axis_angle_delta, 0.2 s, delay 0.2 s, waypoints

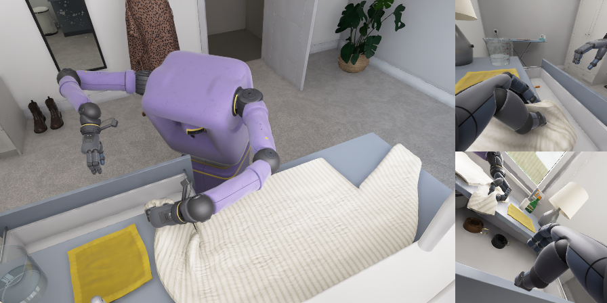R 619 -154 261, 28 18 -94, 80 49 34, 55, tips 17 5 106, 26 75 107, 7 75 107. L 698 134 236, -39 -57 -72, -76 64 -9, 10, tips 21 -16 106, 26 -41 107, 7 -41 107. Camera 1088 564 963, -68 -30 -67, -39 92 -3

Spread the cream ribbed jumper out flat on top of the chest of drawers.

right position: -0.1 0.0 0.1; rotation: 0.60 -0.80 -0.08 0.1; gripper: 5.5; thumb: -0.1 0.0 0.0; index: 0.0 0.0 0.0; middle: 0.0 0.0 0.0
left position: 1.0 0.5 7.3; rotation: -0.83 0.46 0.33 3.1; gripper: 0.0; thumb: -0.2 -2.0 -0.4; index: 0.0 1.1 -0.6; middle: 0.0 0.7 -0.3
